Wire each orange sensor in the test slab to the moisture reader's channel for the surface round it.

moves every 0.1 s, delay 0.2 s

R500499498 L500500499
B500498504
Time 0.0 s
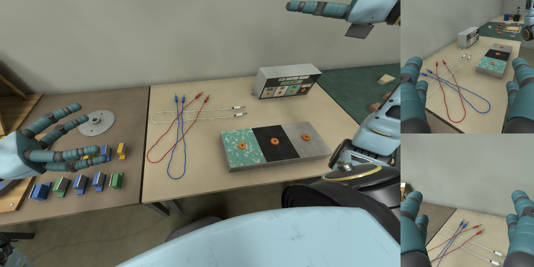C554 R560518350438512577578521559112t519434631i519566631m481566631r481434631e603585289 L441560293578515561561505421112t519566631i519434631m481434631r481566631e417611215

B500491513
R500500499 B501483526
B501474539
B502467550
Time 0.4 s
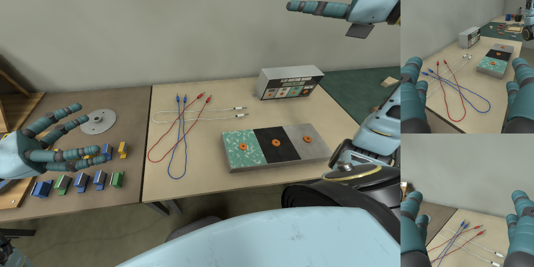C554 R560518350438512577578521559112t519434631i519566631m481566631r481434631e604585289 L441561293578515561561504421112t519566631i519434631m481434631r481566631e418611215

B503461559
R502500500 B504456567
B504453572
B504451575
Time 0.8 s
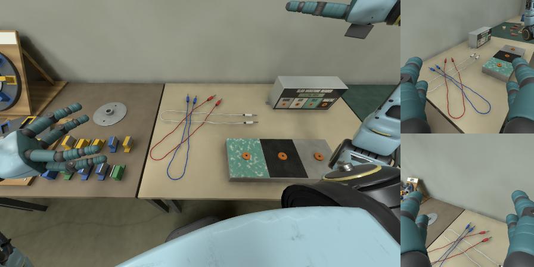C554 R560518350438512577578521559112t519434631i519566631m481566631r481434631e603585289 L441561293578515561561504421112t519566631i519434631m481434631r481566631e417611215

L500499499 B504451576
B504452574
B504455569
B503459562
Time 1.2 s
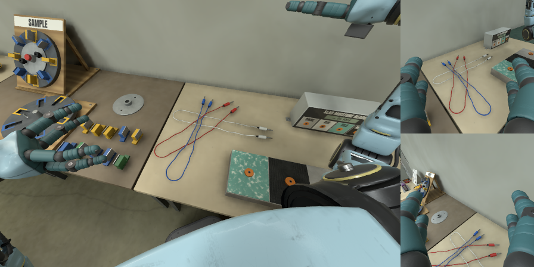C554 R560518350438512577578521559112t519434631i519566631m481566631r481434631e603585289 L441560293578516561561504421112t519566631i519434631m481434631r481566631e416611215

B502465554
B501471544
B501479532
B501488519
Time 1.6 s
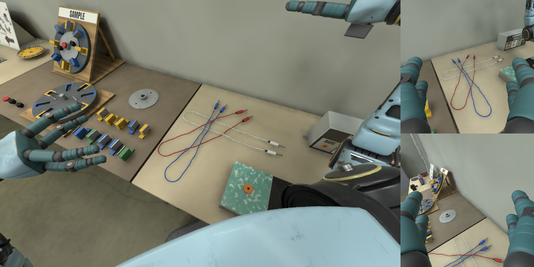C555 R559518350437512577578521559112t519434631i519566631m481566631r481434631e602585289 L441560293578516561561504421112t519566631i519434631m481434631r481566631e416611214

hold
hold
hold
hold
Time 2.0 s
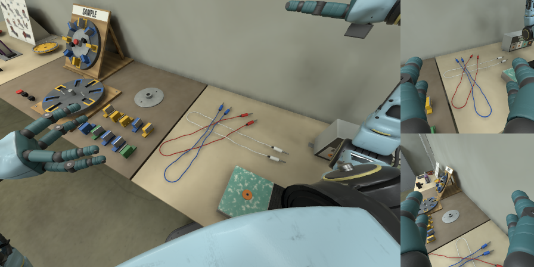C555 R559518350438512577578521559112t519434631i519566631m481566631r481434631e603584289 L441560293578515561561504421112t519566631i519434631m481434631r481566631e416611214

hold
hold
hold
hold
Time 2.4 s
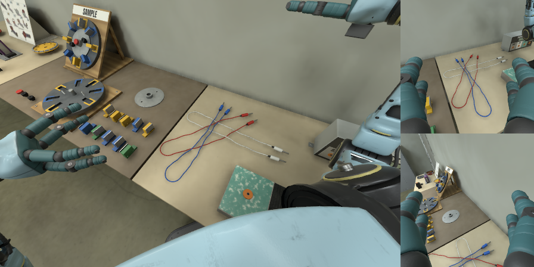C554 R560518350438512577578521559112t519434631i519566631m481566631r481434631e603585289 L441560293578516561561504421112t519566631i519434631m481434631r481566631e416611215

R495502497497497500500t500502500i500498500m500498500r500502500
R491506496494494500500t500512500i500488500m500488500r500512500
R485511495489490499500
R481514493486487499500t500511500i500489500m500489500r500511500
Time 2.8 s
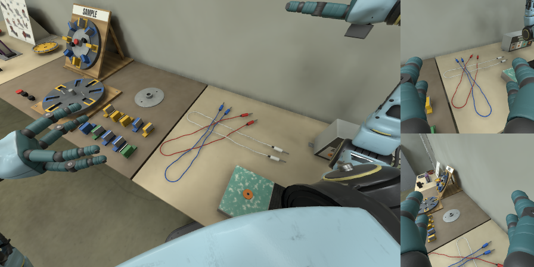C554 R559519350435515575576523561108t519438632i519563632m481563632r481437632e603584289 L441560293578516561561504421112t519566631i519434631m481434631r481566631e416611215

R479516490483485499500t500511499i500490499m500490499r500510499
R480516488482484499500t500511500i500489500m500489500r500511500
R481516486481484499500t500511500i500489500m500489500r500511500
R483515485481485499500t500512500i500488500m500488500r500512500
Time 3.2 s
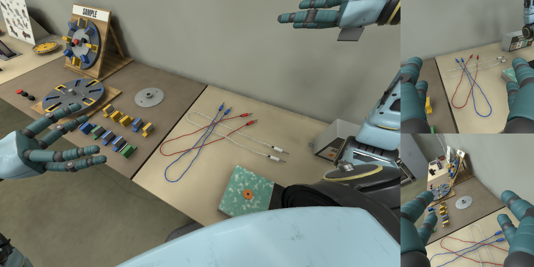C554 R552525347425528560566534567079t519453631i519549631m481549631r481451631e605581290 L441560293578516561561504421112t519566631i519434631m481434631r481566631e416611215

R485515484481485499500t500512500i500489500m500489500r500511500
R487513483481486499500t500505500i500489500m500489500r500511500
R489512483480486499500t500505500i500495500m500495500r500505500
R490511483479487499500i500495500m500495500r500505500
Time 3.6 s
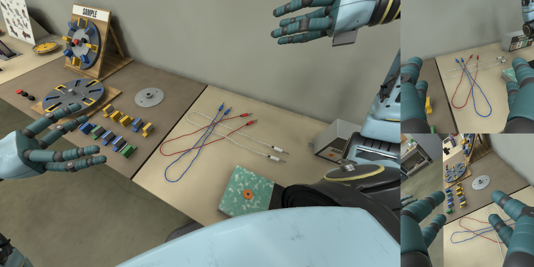C554 R546530341416540538554549569054t519466631i519536631m481536631r481464631e607577291 L441560293578516561561504421112t519566631i519434631m481434631r481566631e416611215

R492510483479488500500t500510499i500488498m500488498r500512498
R493509483479489500500t500501500i500498500m500498500r500502500
R494507484478490500500
R495506485478490501500
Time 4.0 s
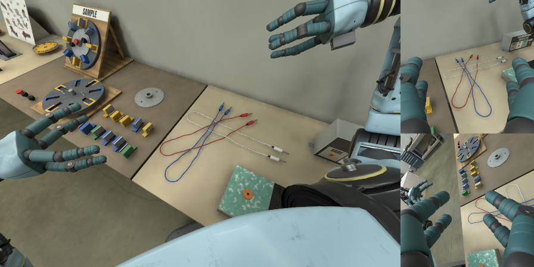C554 R543534335413547514545565562039t519472631i519527631m481527631r481472631e608574291 L441560293578516561561504421112t519566631i519434631m481434631r481566631e416611215

R495505487478492501500i500502500m500502500r500498500
R495505489477493502500
R495504490477495502500
R495503492476496502500
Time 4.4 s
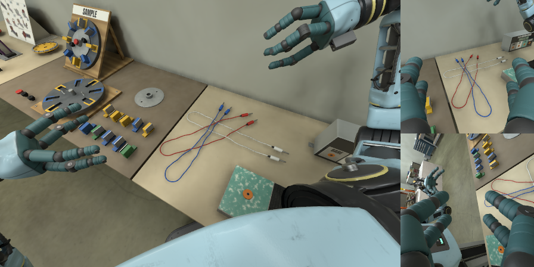C554 R541537331412547493538580546046t519469631i519531631m481531631r481469631e609571292 L441560293578516561561504421112t519566631i519434631m481434631r481566631e416611215

R495503495476498502500
R494503497476499503500
R494503500477501503500
R493504502477502503500
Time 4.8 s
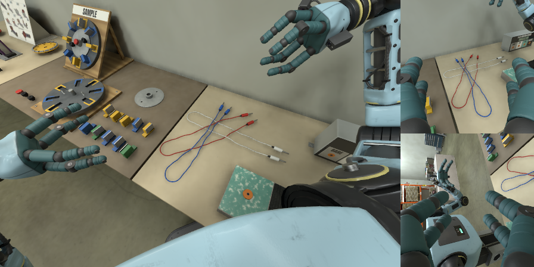C554 R540538329411540477535591523046t519469631i519531631m481531631r481469631e609570292 L441560293578516561561504421112t519566631i519434631m481434631r481566631e416611215

R492505505477503502500
R491505506478504502500
R493504504484503502500
hold
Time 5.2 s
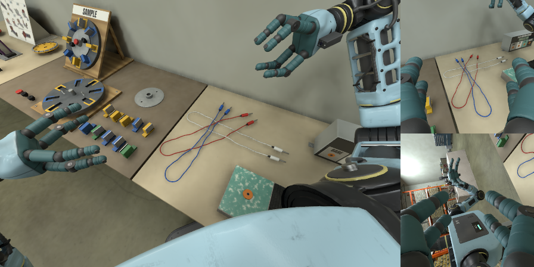C554 R537539330409530470533594496046t519469631i519531631m481531631r481469631e609571292 L441560293578516561561504421112t519566631i519434631m481434631r481566631e416611215

hold
hold
hold
hold
R500499498
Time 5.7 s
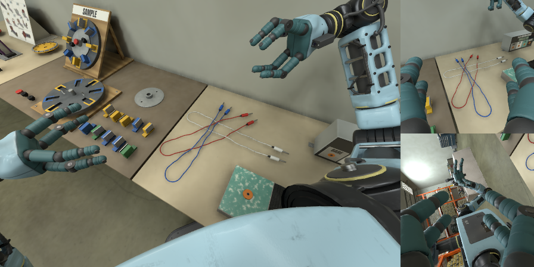C554 R536540331409527470531594489046t519469631i519531631m481531631r481469631e609572291 L441560293578516561561504421112t519566631i519434631m481434631r481566631e416611214

R499499497
hold
R499499498
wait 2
R496502503493503500500
R493506507485505501500
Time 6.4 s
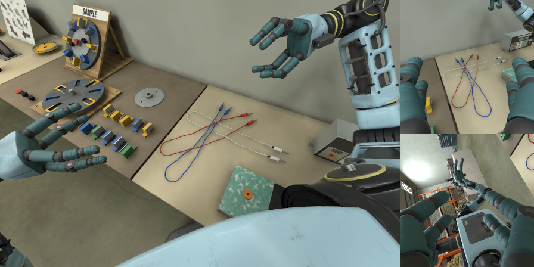C554 R536539331409527470531594489046t519469631i519531631m481531631r481469631e609572291 L441560293578516561561504421112t519566631i519434631m481434631r481566631e416611215

R490509511479508502500
R489511513478509502500
R488512514478510502500
R488514515478510502500
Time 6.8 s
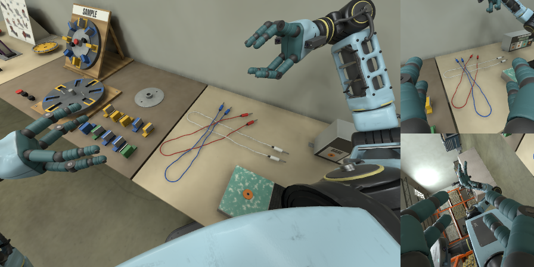C554 R533542334406519472528590468046t519469631i519531631m481531631r481469631e609573290 L441560293578516561561504421112t519566631i519434631m481434631r481566631e416611214

R487515516478511502500
R487517517479511501500
R487518518479512501500
R488519518480513501500
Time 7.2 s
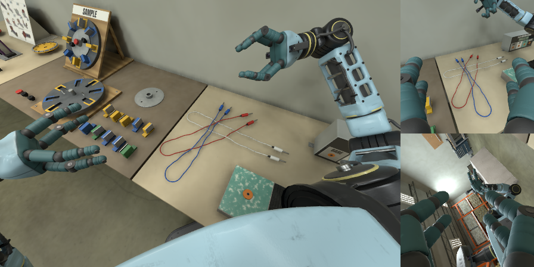C554 R529547340403511479521579442046t519469631i519531631m481531631r481469631e609576289 L441560293578516561561504421112t519566631i519434631m481434631r481566631e416611215

R488521518480513502500
R488522518480514502500
R488523518481514502500
R489524518481515502500
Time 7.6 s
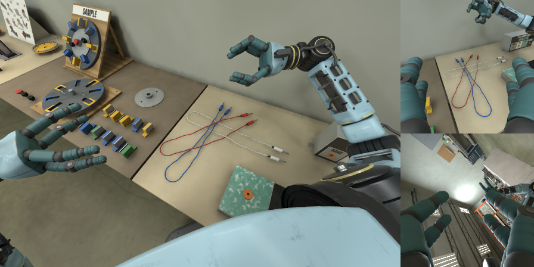C554 R524554347400506492510563423046t519469631i519531631m481531631r481469631e609578286 L441560293578516561561504421112t519566631i519434631m481434631r481566631e416611215

R489525518481515502500
R490525518482516502500
R491525517482516503500
R492525517483516503500
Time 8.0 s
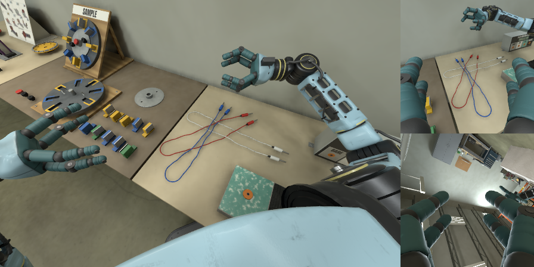C554 R521562354400503509494544410046t519469631i519531631m481531631r481469631e610580284 L441560293578516561561504421112t519566631i519434631m481434631r481566631e416611215

R493525516483517504500
R494525516484517504500
R495524515484518504500
R496523515485518505500
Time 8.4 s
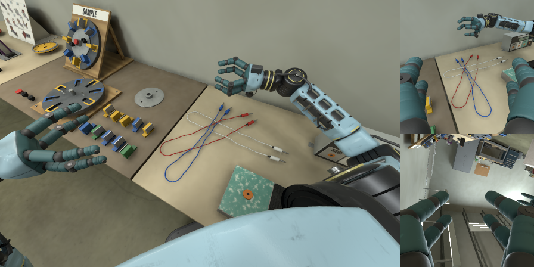C554 R518571361404502527474524406046t519469631i519531631m481531631r481469631e610581281 L441560293578516561561504421112t519566631i519434631m481434631r481566631e416611215

R497522514486519505500
R499521513486519506500
R500518512487520506500
R501517511487520506500
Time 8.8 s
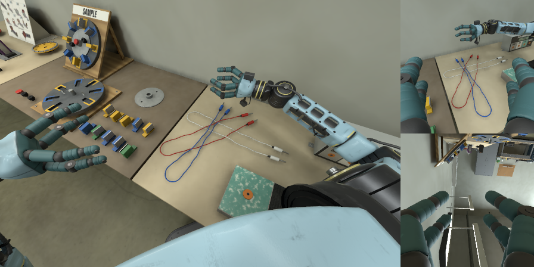C554 R517579367412503547454505412046t519469631i519531631m481531631r481469631e611580280 L441560293578516561561504421112t519566631i519434631m481434631r481566631e416611215

R502515511488520506500
R504513510489520507500
R506511510489521507500
R507509509490521507500
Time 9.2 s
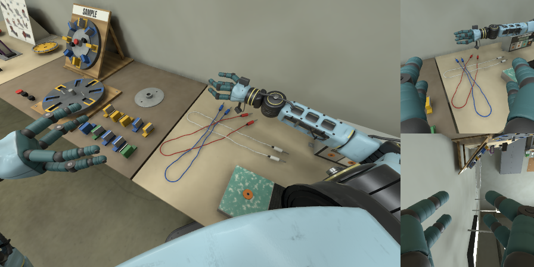C554 R518585372424505565435489425046t519469631i519531631m481531631r481469631e613575282 L441560293578516561561504421112t519566631i519434631m481434631r481566631e416611215

R508507509490521507500
R508506508490521506500
R509505507489521506500
R508505506488521505500
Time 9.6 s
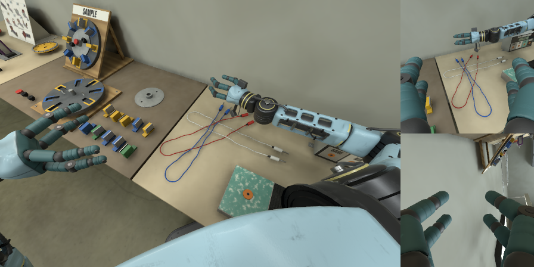C554 R521588376442508581420475445046t519469631i519531631m481531631r481469631e613571286 L441560293578516561561504421112t519566631i519434631m481434631r481566631e417611215

R507505506487521504500
R505504506486520503500
R503504506485518501500
R500504507483516498500
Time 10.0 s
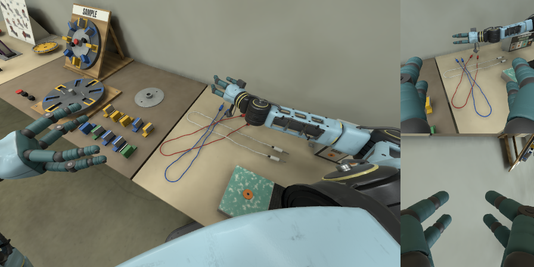C554 R524590379463518591411464471046t519469631i519531631m481531631r481469631e609574289 L441560293578516561561504421112t519566631i519434631m481434631r481566631e416611215

R497504507481513496500
R495504508479510494500
R493504509478506493500
R492505510477504492500
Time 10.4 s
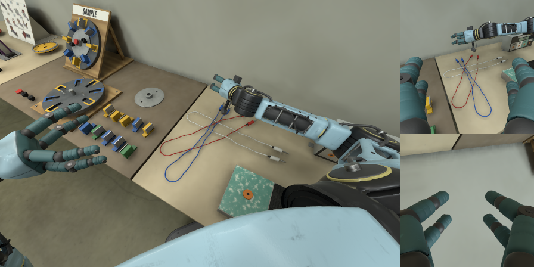C554 R524592381479539590407463494046t519469631i519531631m481531631r481469631e602578296 L441560293578516561561504421112t519566631i519434631m481434631r481566631e417611214

R493505510477502493500
R494506510476501493500
R496508510476501494500
R498509510476501495500
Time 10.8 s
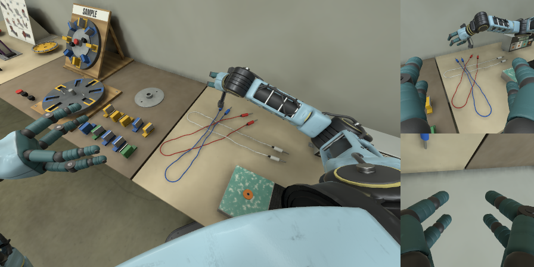C555 R522595385487563577404472507046t519469631i519531631m481531631r481469631e592579304 L441560293578516561561504421112t519566631i519434631m481434631r481566631e417611214

R500511509477502496500
R502512508477503497500
R504514505477504498500
R505516503476505499500
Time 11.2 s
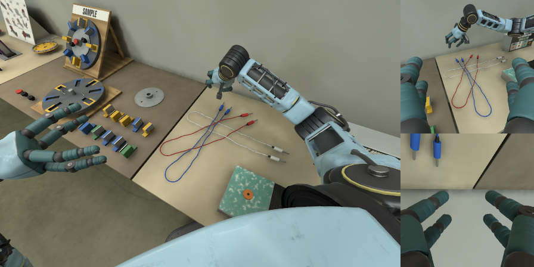C555 R521599388492582556403480515046t519469631i519531631m481531631r481469631e582577311 L441560293578516561561504421112t519566631i519434631m481434631r481566631e417611214

R506518500477506499500
R507520498477506500500
R508521495477507500500
R508522493477508500500
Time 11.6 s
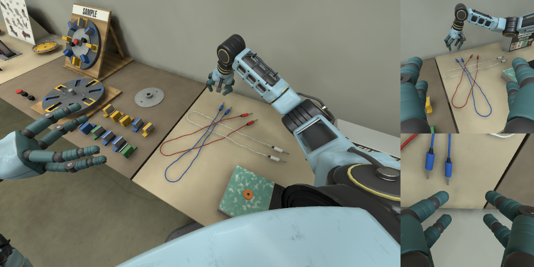C555 R524606388496595531404487526046t519469631i519531631m481531631r481469631e574575315 L441560293578516561561504421112t519566631i519434631m481434631r481566631e417611214

R508523490478509500500
R507524489479508500500
R506524490484507500500
R504523492489505500500
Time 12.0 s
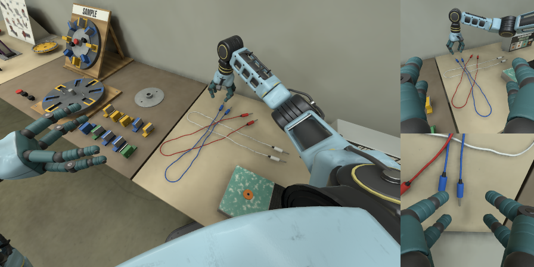C555 R526614385497600505407496537046t519469631i519531631m481531631r481469631e566573318 L441560293578516561561504421112t519566631i519434631m481434631r481566631e417611214

R502521495
R501517497
R501511498
hold
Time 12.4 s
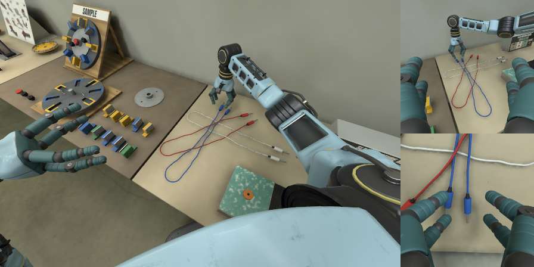C555 R527621383497600495409499542046t519469631i519531631m481531631r481469631e563574318 L441560293578515561561504421112t519566631i519434631m481434631r481566631e417611214

R500501499
hold
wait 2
R499511500t500512500i500489500m500489500r500511500
R499521501t500509498i500486497m500486497r500514497
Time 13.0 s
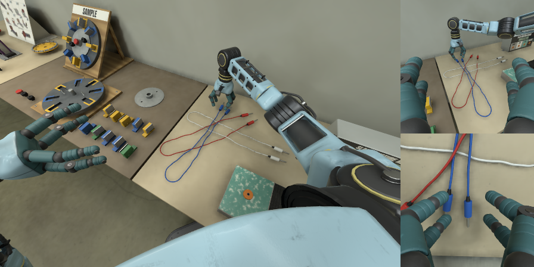C555 R527623383497600496409499542046t519469631i519531631m481531631r481469631e563574318 L441560293578515561561504421112t519566631i519434631m481434631r481566631e417611214

R499526500499500499500t500504500i500496500m500496500r500504500
R499523499t500504500i500496500m500496500r500504500
R499517498t500514496i500482494m500482494r500518494
R500512498t500504500i500497500m500497500r500503500
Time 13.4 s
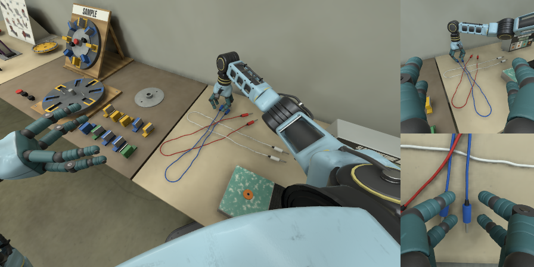C555 R527630384498600495409500542029t519477631i519522630m481522630r481478630e560576317 L441560293578515561561504421112t519566631i519434631m481434631r481566631e417611214

R501508498t500511496i500483494m500483494r500517494
R501506499t500495502i500507503m500507503r500493503
R500503499r500492503
Rm500509504r500490504
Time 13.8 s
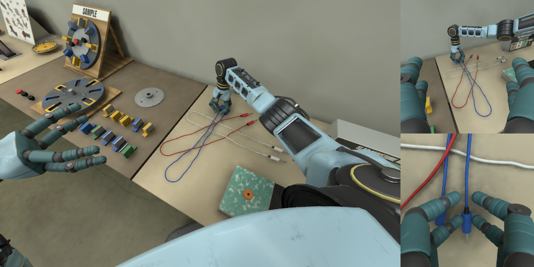C555 R527634384498600495409501542007t519487629i519510628m481512628r481488628e560577317 L441560293578515561561504421112t519566631i519434631m481434631r481566631e417611214

Rt500497501m500505501
Rr500498501
Rr500499500
hold
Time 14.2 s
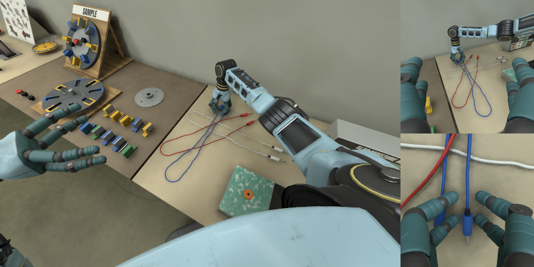C555 R526634384498600495409501542022t519481631i519519631m481519631r481480631e560577317 L441560293578515561561504421112t519566631i519434631m481434631r481566631e417611214

hold
R501501499m500499500
R500503498
hold
hold
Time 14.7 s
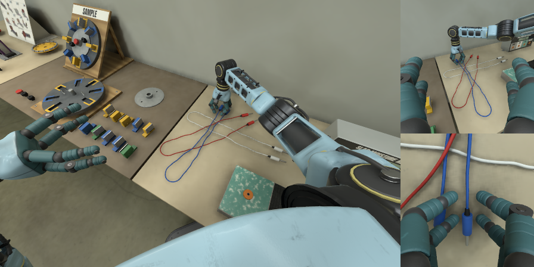C554 R526635384498600495409501542022t519481631i519519631m481520631r481480631e560577317 L441560293578515561561504421112t519566631i519434631m481434631r481566631e417611214

hold
R501501499t500504500i500495500m500496500r500504500
R502499500
Rt500505500i500495500r500505500
R501500500t500505500i500495500m500496500r500505500
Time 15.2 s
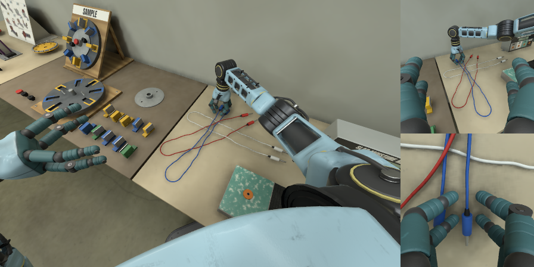C554 R527635384498600495409501542017t519483631i519516631m481518631r481482631e560577317 L441560293578515561561504421112t519566631i519434631m481434631r481566631e417611215

Rt500505500i500495500m500496500r500505500
Rt500505500i500495500m500496500r500505500
Rt500505500i500495500m500501500r500501500
Rt500505500i500495500m500501500
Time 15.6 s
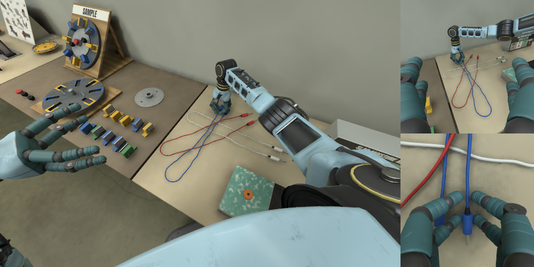C554 R527634384498600495409501542006t519489631i519511631m481515631r481485631e559577317 L441560293578515561561504421112t519566631i519434631m481434631r481566631e417611214

Rt500505500i500495500
Rt500505500i500494500
Rt500506499i500494499
Rt500505499i500492499
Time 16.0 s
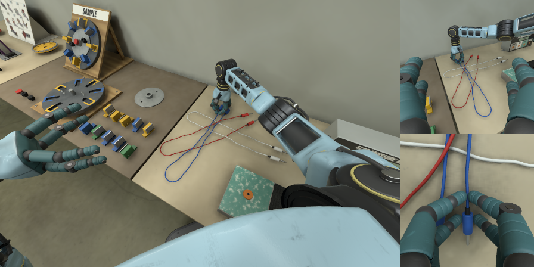C555 R527634384498600495409501542000t519492632i519508632m481516631r481485631e559576317 L441560293578515561561504421112t519566631i519434631m481434631r481566631e417611214

Rt500510495i500486493m500489496r500512495
Rt500523486i500466477m500469483r500532482
Rt500534474i500454457m500456466r500544465
Rt500536471i500452452m500454461r500546460
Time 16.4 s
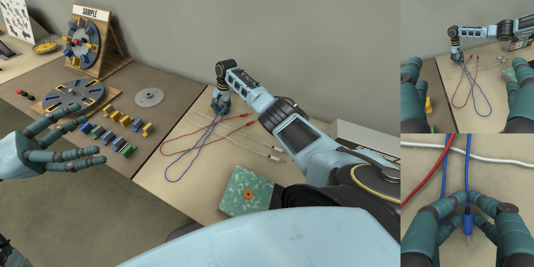C555 R527635384498600495409501542000t519493632i519508633m481514630r481488630e559576317 L441560293578515561561504421112t519566631i519434631m481434631r481566631e417611214

Rr500545461
Rt500533474i500455454
R500497499
R500492499
R500483498500500502500
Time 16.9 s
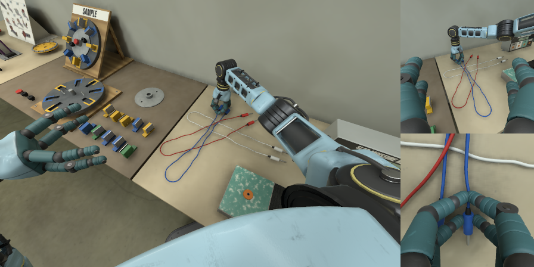C555 R527635384498600495409501542000t519496630i519505632m481513630r481489630e559577317 L441560293578515561561504421112t519566631i519434631m481434631r481566631e417611214

R499472498499500504500
R494463494497501507500
R484456488496502511500
R473454480495502514500
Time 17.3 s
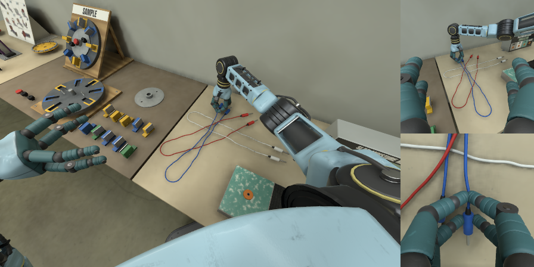C555 R526628384495600494409498542000t519496630i519505632m481513630r481489630e561575317 L441560293578515561561504421112t519566631i519434631m481434631r481566631e417611214

R465455475494503515500
R461457472494503515500
R459458471494503516500e500502499
R459457471495504516500e503499500
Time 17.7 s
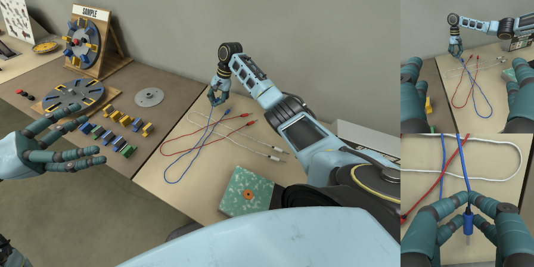C555 R517613378480597489412487545000t519496630i519505632m481513630r481489630e563575317 L441560293578515561561504421112t519566631i519434631m481434631r481566631e417611214

R459457471495504517500e504498500
R462458472496505516500e505496501
R465463475496504515500e503498500
R472470479497504512500
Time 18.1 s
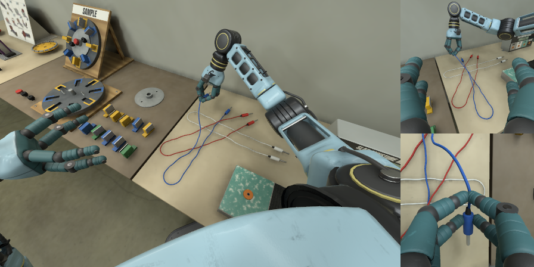C555 R502599368462591486417474550000t519496630i519505632m481513630r481489630e565575317 L441560293578515561561504421112t519566631i519434631m481434631r481566631e417611214

R480478485497503509500
R488486491
R494493495
hold
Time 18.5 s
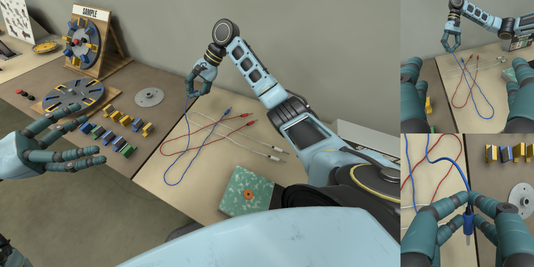C555 R493589362450585485423465554000t519496630i519505632m481513630r481489630e565575317 L441560293578515561561504421112t519566631i519434631m481434631r481566631e417611214

R500499498500500501500
hold
hold
B500500499
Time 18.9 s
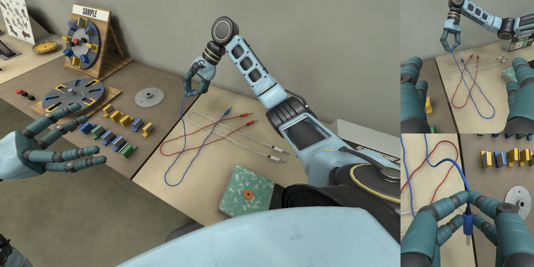C555 R492588361449584484424464555000t519496630i519505632m481513630r481489630e564575317 L441560293578515561561504421112t519566631i519434631m481434631r481566631e417611214

B498503494
B495508483
B492514470
R499498497 B489519458
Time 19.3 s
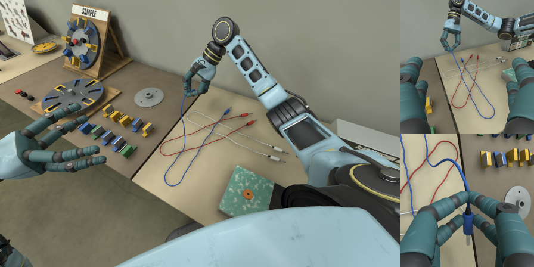C555 R492588361449584484424464555000t519496630i519505632m481513630r481489630e565575315 L441560293578516561561504421112t519566631i519434631m481434631r481566631e416611214

B486524448
B483528439
B482532432
B481534427
